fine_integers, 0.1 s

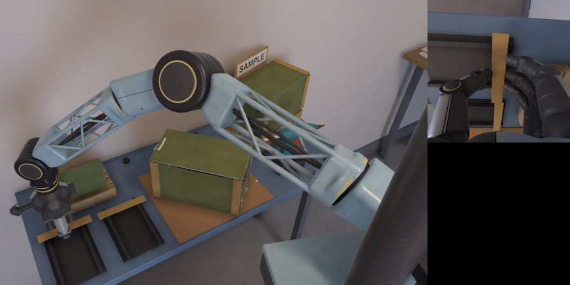R 520 710 46, 2 1 -100, 93 36 2, 22, tips 0 -24 176, 30 21 178, 0 21 178, -30 21 179. Base. Camera -243 426 986, 74 -16 -65, -19 -98 3
51960,70995,4565,17750,25740,274,2190,0,-2379,17583,3034,2120,17843,0,2142,17813,-3034,2121,17857,0,0,0

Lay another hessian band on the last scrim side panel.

51910,70255,6543,16115,25461,2229,740,0,-1578,17369,3034,1636,17719,0,1835,17733,-3034,1713,17748,-13,-1,1
